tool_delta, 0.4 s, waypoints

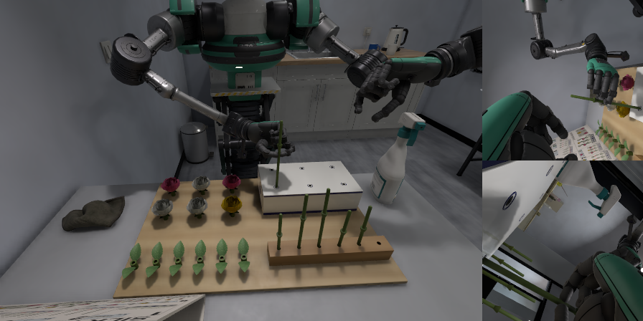R 91 298 478, 11 0 -99, 99 -6 11, 0, tips 18 37 107, 19 54 107, 7 45 65, -10 42 57, -21 41 52. L 264 176 451, -55 71 -44, 80 30 -53, 10, tips 15 -29 124, 15 -65 125, 6 -43 74, -10 -41 66, -21 -39 59. Base. Camera 1272, -1 54 84, 100 3 0

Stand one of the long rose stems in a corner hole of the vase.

R519498502500500500501t500504498i501497499m500500500r500500500l500500500 L500500500500500500501t500500500i500501500m500500499r500500499l500500500 B500500500
